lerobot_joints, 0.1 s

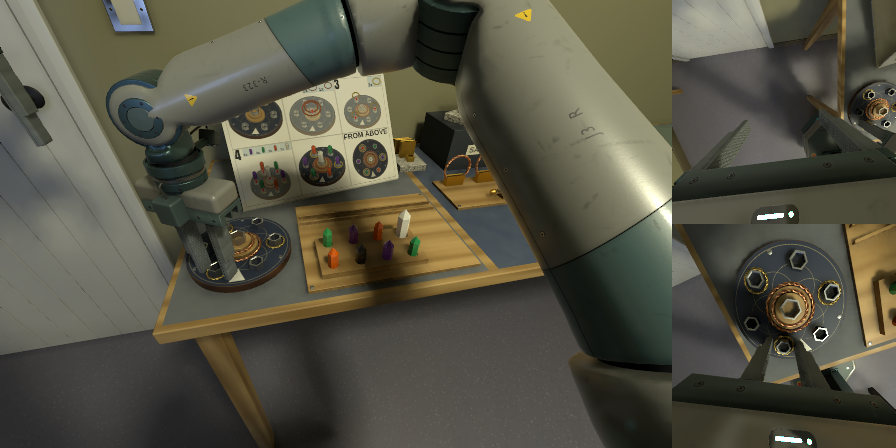R joints 123 0 -108 95 -57 72 -66, 500 113 20, 0 0 -100, -50 -87 0, 42. L joints 135 41 -121 68 -60 104 -158, 639 405 214, 0 0 -100, 0 -100 0, 128. Torso joints 460. Base. Head -12 38. Camera 139 -16 369, 77 -17 -62, -21 -98 0
{"right_j1.pos": 122.6, "right_j2.pos": 0.2, "right_j3.pos": -108.3, "right_j4.pos": 95.1, "right_j5.pos": -57.3, "right_j6.pos": 71.9, "right_j7.pos": -65.8, "right_grip.pos": 33, "left_j1.pos": 135.2, "left_j2.pos": 40.5, "left_j3.pos": -120.6, "left_j4.pos": 67.7, "left_j5.pos": -60.0, "left_j6.pos": 103.8, "left_j7.pos": -158.3, "left_grip.pos": 100, "t1.pos": 459.6, "forward.pos": 0.0, "left.pos": 0.0, "turn_left.pos": 0.0, "pan.pos": -12.3, "tilt.pos": 37.9}

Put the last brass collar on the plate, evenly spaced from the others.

{"right_j1.pos": 122.9, "right_j2.pos": 0.1, "right_j3.pos": -108.4, "right_j4.pos": 95.4, "right_j5.pos": -57.6, "right_j6.pos": 71.8, "right_j7.pos": -65.4, "right_grip.pos": 41, "left_j1.pos": 135.2, "left_j2.pos": 40.5, "left_j3.pos": -120.6, "left_j4.pos": 67.7, "left_j5.pos": -60.0, "left_j6.pos": 103.8, "left_j7.pos": -158.3, "left_grip.pos": 100, "t1.pos": 459.6, "forward.pos": -0.1, "left.pos": -0.2, "turn_left.pos": 0.0, "pan.pos": -12.3, "tilt.pos": 37.9}
